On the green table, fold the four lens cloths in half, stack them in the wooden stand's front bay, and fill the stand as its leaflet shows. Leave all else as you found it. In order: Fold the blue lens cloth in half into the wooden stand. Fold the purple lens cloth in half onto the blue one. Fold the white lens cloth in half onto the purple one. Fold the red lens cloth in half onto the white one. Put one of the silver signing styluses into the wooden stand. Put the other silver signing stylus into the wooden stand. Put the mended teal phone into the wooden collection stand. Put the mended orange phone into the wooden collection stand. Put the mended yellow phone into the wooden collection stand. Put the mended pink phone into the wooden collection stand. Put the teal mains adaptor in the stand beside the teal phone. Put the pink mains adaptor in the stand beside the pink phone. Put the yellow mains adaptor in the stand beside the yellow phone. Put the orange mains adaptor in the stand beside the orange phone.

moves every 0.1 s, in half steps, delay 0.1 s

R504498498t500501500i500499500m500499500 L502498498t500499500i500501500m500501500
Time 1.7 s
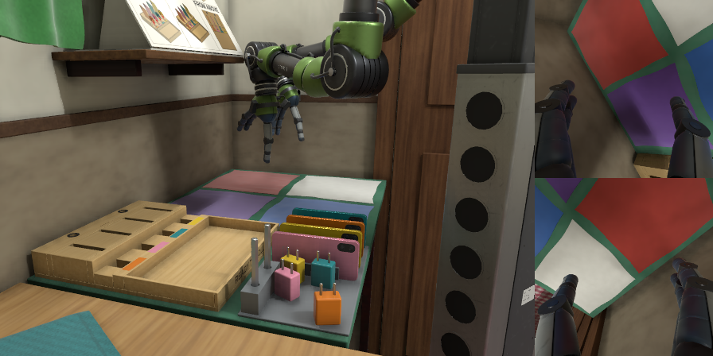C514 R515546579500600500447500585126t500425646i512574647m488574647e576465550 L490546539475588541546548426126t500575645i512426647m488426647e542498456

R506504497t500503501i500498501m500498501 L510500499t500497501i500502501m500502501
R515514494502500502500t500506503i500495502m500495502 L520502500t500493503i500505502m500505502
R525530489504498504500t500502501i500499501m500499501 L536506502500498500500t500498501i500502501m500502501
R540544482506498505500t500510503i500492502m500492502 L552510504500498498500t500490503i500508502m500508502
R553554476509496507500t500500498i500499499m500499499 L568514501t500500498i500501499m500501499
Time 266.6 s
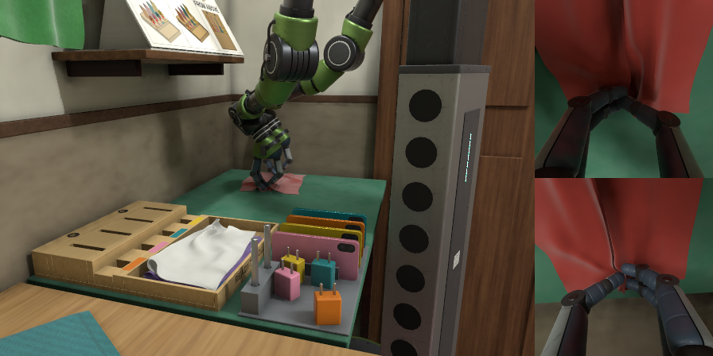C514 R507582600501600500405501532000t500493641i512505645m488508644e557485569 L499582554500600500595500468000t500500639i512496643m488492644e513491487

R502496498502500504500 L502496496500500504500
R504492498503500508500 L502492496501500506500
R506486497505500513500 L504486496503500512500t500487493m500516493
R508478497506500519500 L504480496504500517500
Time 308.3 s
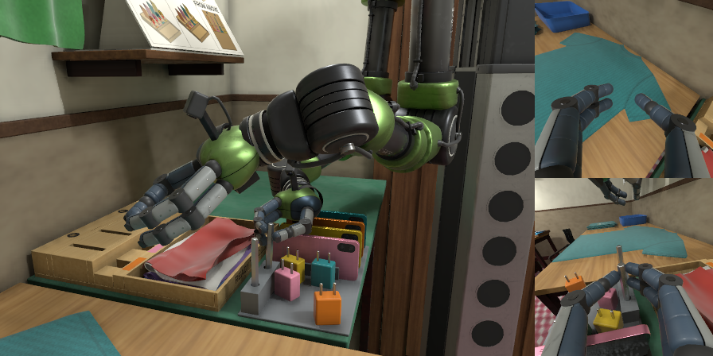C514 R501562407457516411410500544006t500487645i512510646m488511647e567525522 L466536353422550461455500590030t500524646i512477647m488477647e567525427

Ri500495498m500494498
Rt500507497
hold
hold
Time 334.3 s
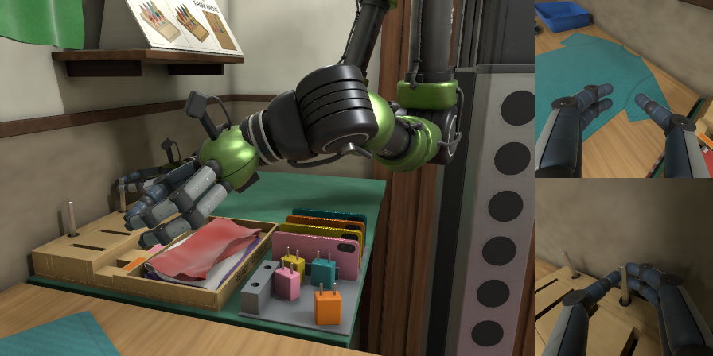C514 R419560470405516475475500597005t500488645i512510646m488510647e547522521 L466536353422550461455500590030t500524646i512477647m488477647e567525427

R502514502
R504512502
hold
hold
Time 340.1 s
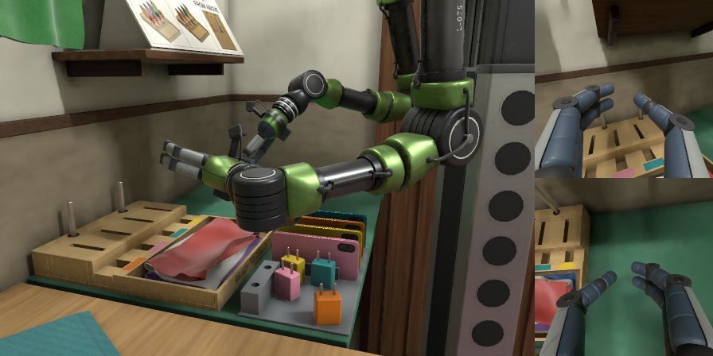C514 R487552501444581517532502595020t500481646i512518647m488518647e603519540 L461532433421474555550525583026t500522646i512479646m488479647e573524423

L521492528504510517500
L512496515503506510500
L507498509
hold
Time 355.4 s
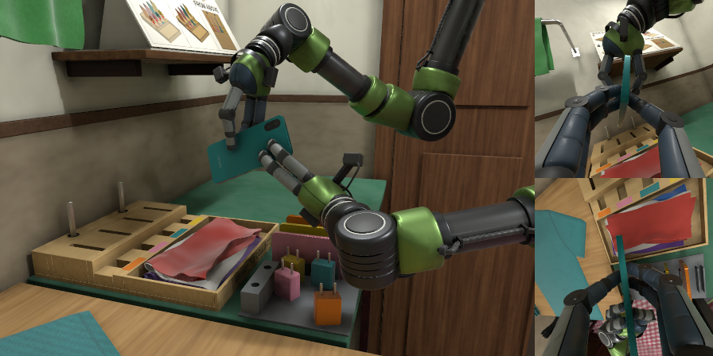C514 R486527423476594477548532581002t500490645i512509646m488510647e582521469 L502530413436451559545538581002t500509644i512490646m488490646e612525366

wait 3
Rt500513495i500487494m500485493
Rt500504498i500495498m500495498
Rt500499500i500501500m500501500
Rt500498500i500502500m500502500
Rt500497500i500503500m500503500
Rt500496500i500504500m500504500
Rt500495500i500505499m500505499 L502498500
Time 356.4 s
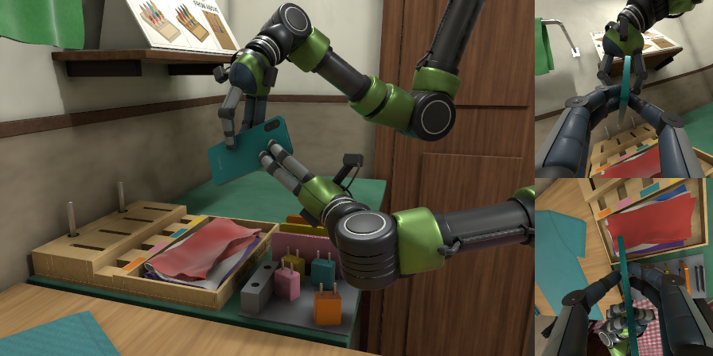C514 R486527423476594477548532581010t500487645i512514647m488514647e582521469 L502530413436451559545538581002t500509644i512490646m488490646e612525366

Rt500496500i500505499m500504499
Rt500497500
R502500500i500502500m500501500
Ri500499500
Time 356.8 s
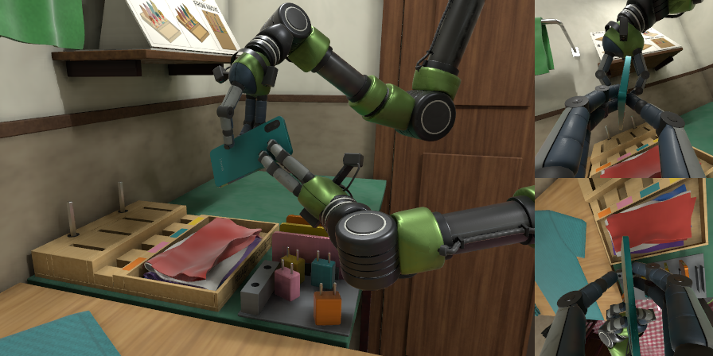C514 R486527423476594477548532581018t500482645i512519646m488518646e582521469 L502530413436451559545538581002t500509644i512490646m488490646e612525366

hold
Lt500480489i500520490
Ri500498500
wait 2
R504488500t500501500m500499500
R504476502t500505498i500496499m500496499
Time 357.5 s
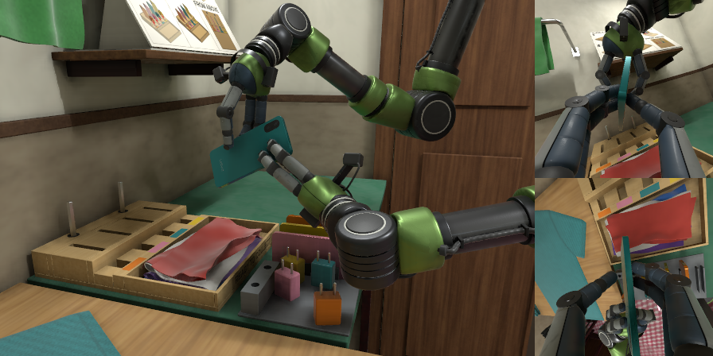C514 R486527423476594477548532581018t500482645i512518647m488518646e581521469 L502530413436451559545538581002t500509644i512490646m488490646e612525366

R508462505t500510496i500493497m500492497
R511456509t500511496i500491497m500491497
R518462516t500507498m500493498
R525476525504500502500t500493503i500503502m500502501
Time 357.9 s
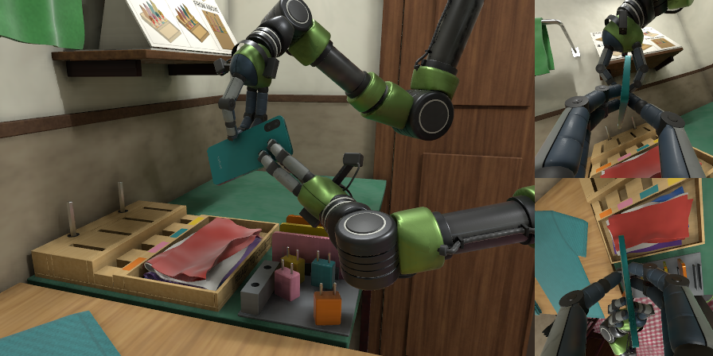C514 R487522424476594477548532581004t500491642i512511644m488514645e580520469 L502530413436451559545538581002t500509644i512490646m488490646e612525366

R542500541509498507500t500490504m500504502
R560524557517496510500
R575542572525494515500m500502501 L502496500498500498500
R586552580530492519500 L500496502499498494500
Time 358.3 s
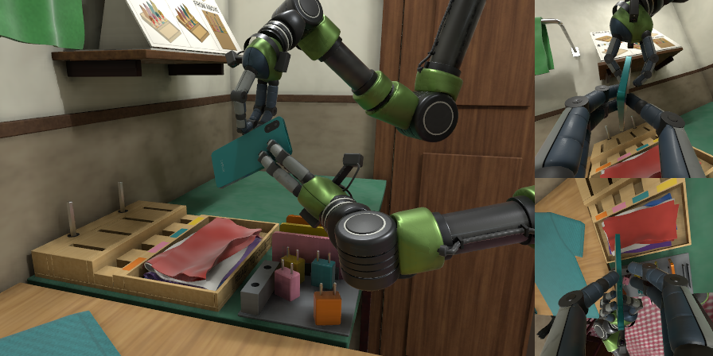C514 R493522431473594482546529584016t500483646i512515646m488516647e589523472 L502530413436451559546538581002t500509643i512490647m488490646e613525366

R586556582532492520500 L498494502498494486500t500482491i500522488m500521489
R582556575530492519500t500502500 L493492505498492480500
R577554571530492517500t500501500 L491492507497490474500
R574554564529492515500 L485492510497490470500
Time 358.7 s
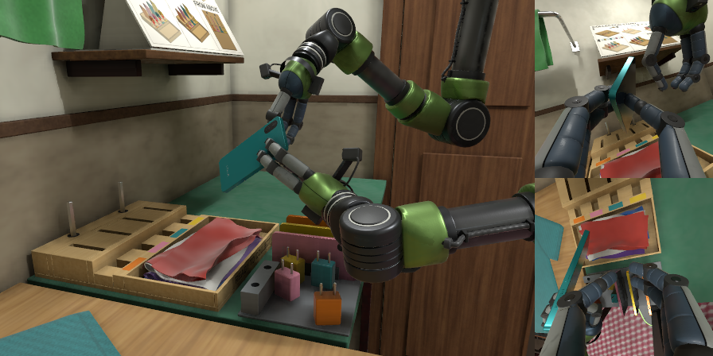C514 R506531444463593496540519590016t500483646i512515647m488516647e610525477 L501530414430457558546535581002t500508643i512489647m488489646e616525366

R570554562529492515500 L481492512497488468500
R568556558526492517500 L476494516498488466500
R563552553527494515500 L472494517498488466500
R557548546523494515500 L470494521498488466500
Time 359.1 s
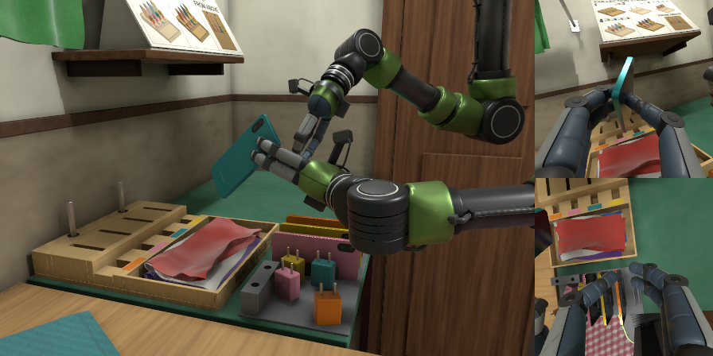C514 R517540454455589508534509594016t500483646i512515647m488516647e630523480 L497529416420473554547528584002t500508643i512489647m488490646e618524365

R546536535519496512500 L465492522496488465500
R535528526513496509500 L463494524496488465500
R521516514 L461494526495488467500
R509508507504500502500 L459494526497488468500
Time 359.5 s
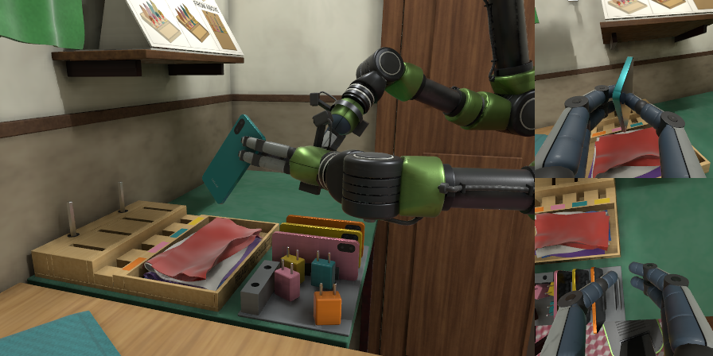C514 R524546460449584516531501595016t500483646i512515647m488516647e641520482 L491529419413490549546521586002t500509643i512490647m488490646e616524364

L457494528497488468500t500482492i500523488
R502500500 L455492529497488468500
L452496535498488466500
L449496541498488464500
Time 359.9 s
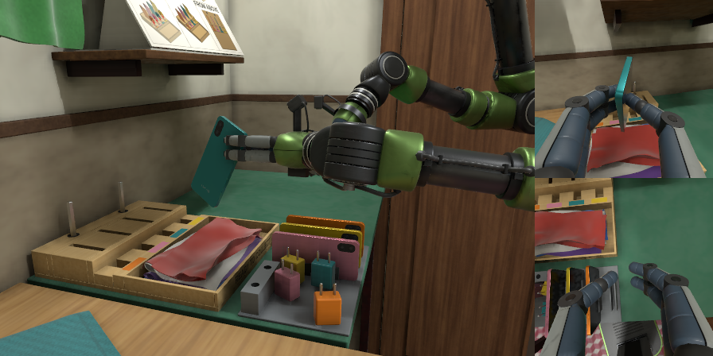C514 R525547460448584517532500595016t500483646i512515647m488516647e642519482 L484529424410508543544514589002t500510644i512491646m488491646e609525365

L446502551496488461500
L441508560496486459500
L434514569496486459500
L430518573496486461500
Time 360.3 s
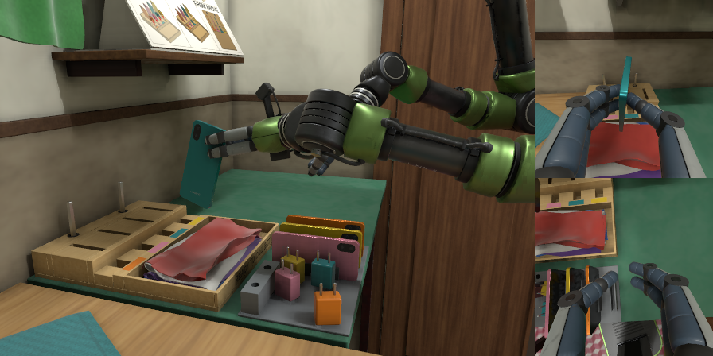C514 R525547460448584517532500595016t500483646i512515647m488516647e642519482 L474531432411528536539507592002t500510645i512491646m488491646e596525369

L426520570496488465500
L425520562497490470500
L424518550498492478500
L423518538500496484500
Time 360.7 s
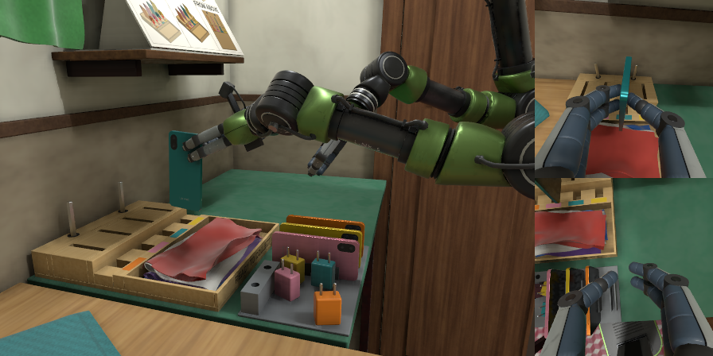C514 R525547461448584517532500595016t500483646i512515647m488516647e642519482 L462535443416545529534502594002t500510645i512491646m488491646e579522377

L424516530499498490500
L425514526499498494500t500480490i500521489m500518491
L427514524498498496500
L429514523500498496500
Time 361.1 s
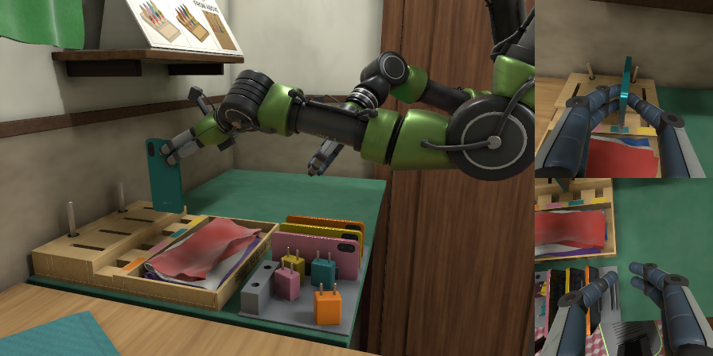C514 R525547461448584517532500595016t500483646i512515647m488516647e642519482 L449538449418551528532501595002t500510645i512491646m488491646e567516382

L435512521
L442510518
L454508513
L467504508500500500500
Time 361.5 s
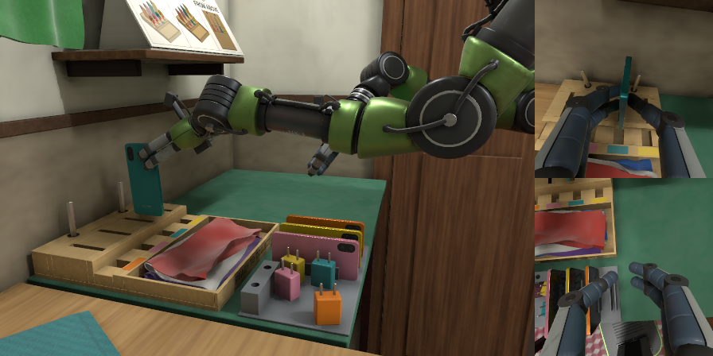C514 R525547461448584517532500595016t500483646i512515647m488516647e642519482 L438541452419552527532500595002t500510645i512491646m488491646e557510386

L481500504
hold
hold
hold
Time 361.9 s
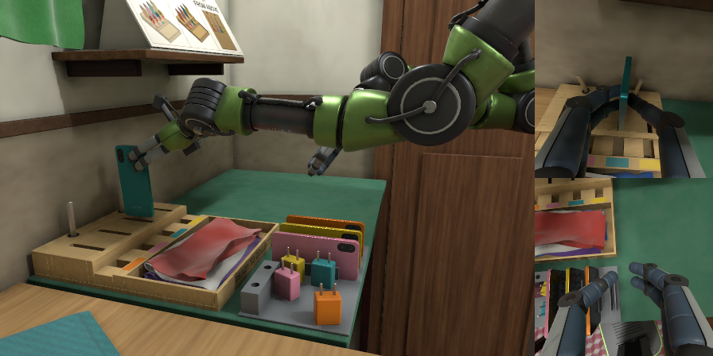C514 R525547461448584517532500595016t500483646i512515647m488516647e642519482 L435541453419552527532500595002t500510645i512491646m488491646e554509387

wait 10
L504498498500498500500
L504498498500496504500
L504500498499494506500
L504502498499492506500
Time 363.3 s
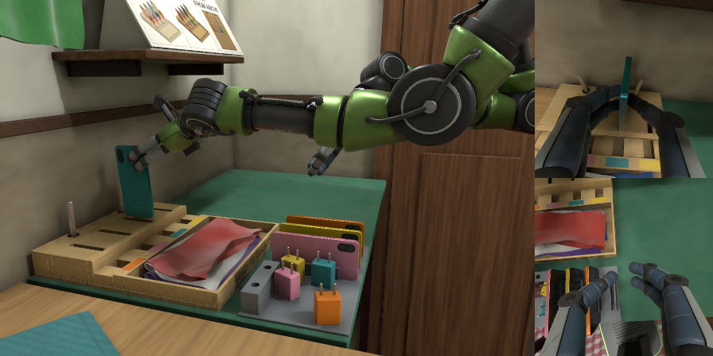C514 R525547461448584517532500595016t500483646i512515647m488516647e642519482 L435541453418551526530501595002t500510645i512491646m488491646e555509387

L504502498499492506500
hold
L502500500500496504500i500521488
L502502500
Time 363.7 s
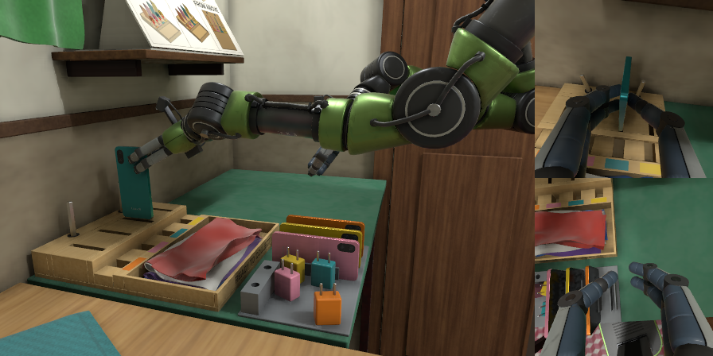C514 R525547461448584517532500595016t500483646i512515647m488516647e642519482 L435542453416549522527502596002t500510645i512491646m488491646e556510388

L502504498
L504506498
L502508498
L502510498
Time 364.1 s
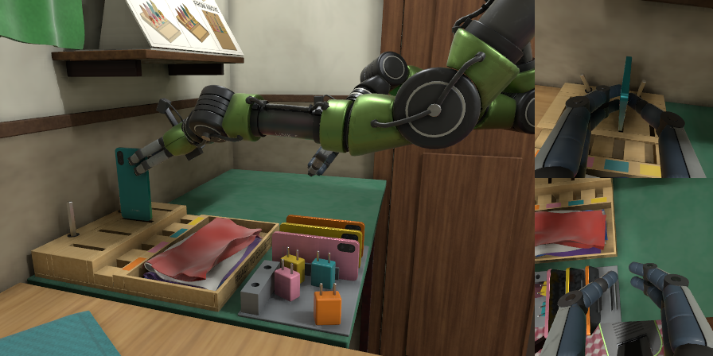C514 R525547461448584517532500595016t500483646i512515647m488516647e642519482 L435543453416549522526502596002t500510645i512491646m488491646e556510388

L502512498
L502516498
L502498498
hold
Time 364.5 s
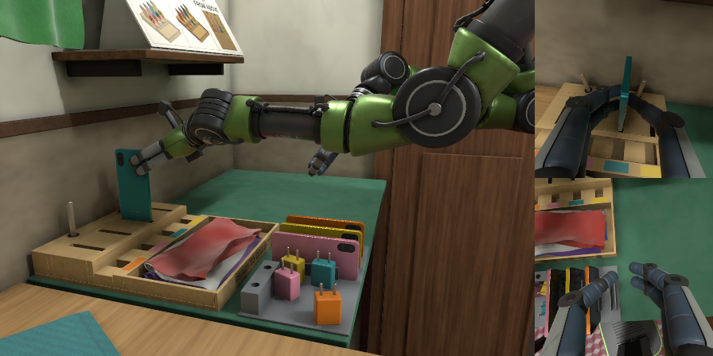C514 R525547461448584517532500595016t500483646i512515647m488516647e642519482 L435544453415548522526502597002t500510645i512491646m488491646e556510388

hold
hold
hold
hold
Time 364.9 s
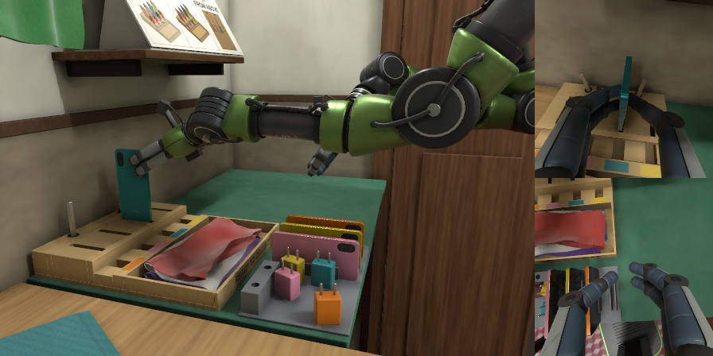C514 R525547461448584517532500595016t500483646i512515647m488516647e642519482 L435544453416549522526502596002t500510645i512491646m488491646e556510388

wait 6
L504496500
hold
hold
L502496500
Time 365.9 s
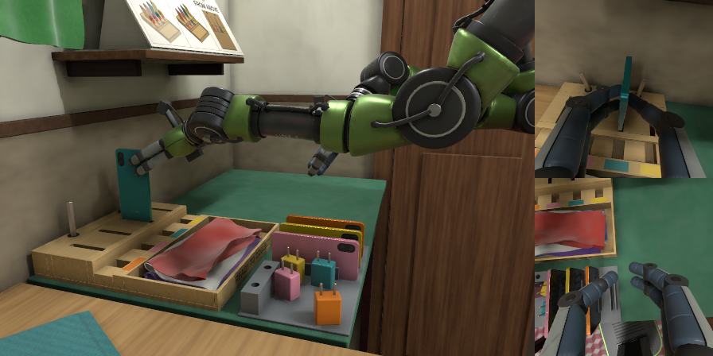C514 R525547461448584517532500595016t500483646i512515647m488516647e642519482 L435544453416549522526502596002t500510645i512491646m488491646e556510388

hold
L502498500
L502502500
L502504500
L502510498
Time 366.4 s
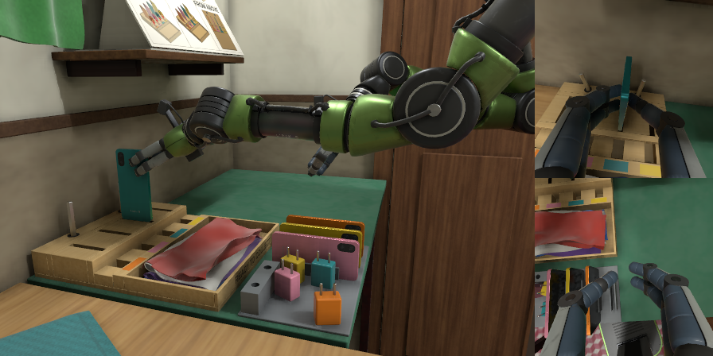C514 R525547461448584517532500595016t500483646i512515647m488516647e642519482 L435544454416549522526502596002t500510645i512491646m488491646e556510388

L502514498
L502498498
hold
hold
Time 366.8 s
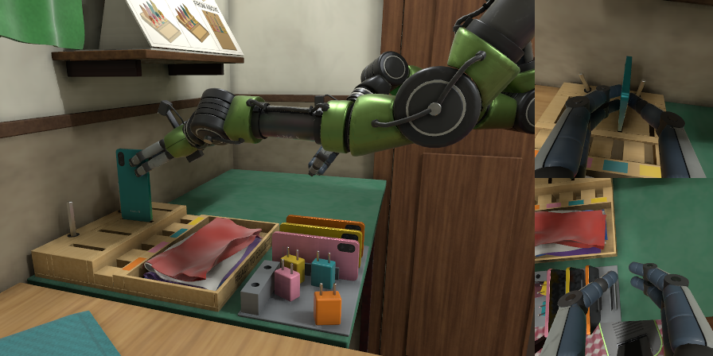C514 R525547461448584517532500595016t500483646i512515647m488516647e642519482 L435544454415549522526502597002t500510645i512491646m488491646e556510388

hold
hold
hold
hold
hold
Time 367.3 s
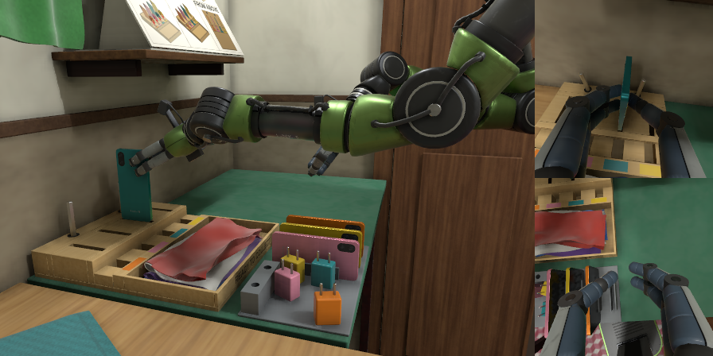C514 R525547461448584517532500595016t500483646i512515647m488516647e642519482 L435544454416549522526502596002t500510645i512491646m488491646e556510388

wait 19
L502496498
L502492498
L502490498
hold
hold
hold
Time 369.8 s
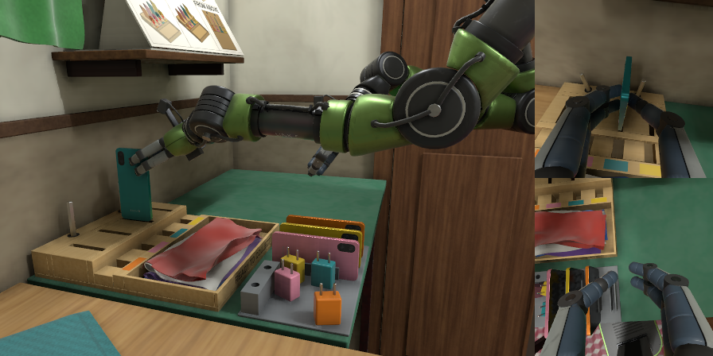C514 R525547461448584517532500595016t500483646i512515647m488516647e642519482 L435543453416549522526502597002t500510645i512491646m488491646e556510388

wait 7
L502496498
L502496498502502500500
hold
L502496500502502498500
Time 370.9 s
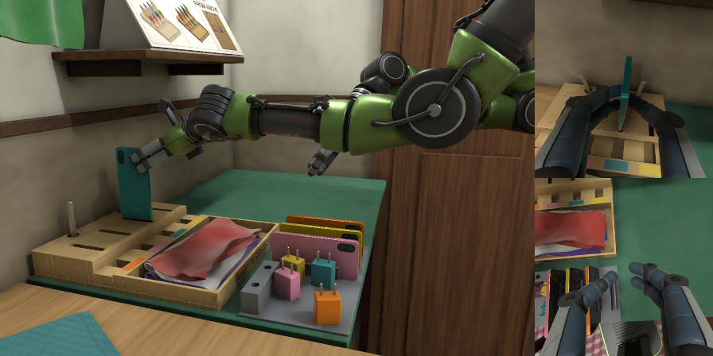C514 R525547461448584517532500595016t500483646i512515647m488516647e642519482 L435543453416549523527501596002t500510645i512491646m488491646e556510388

hold
L502498500
L502500498
L502502498
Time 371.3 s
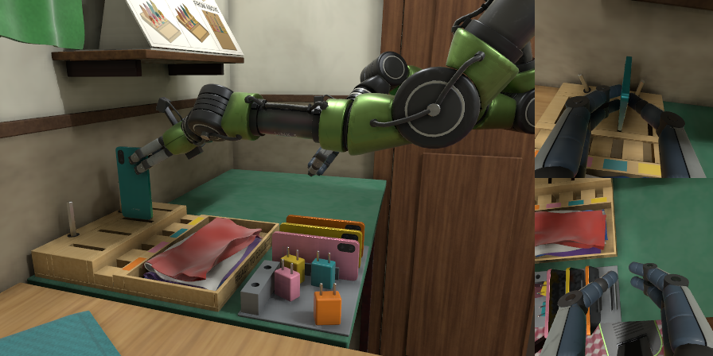C514 R525547461448584517532500595016t500483646i512515647m488516647e642519482 L435543454416550523527501596002t500510645i512491646m488491646e556510388

L502504498
L502508498
L502510498
L502512498
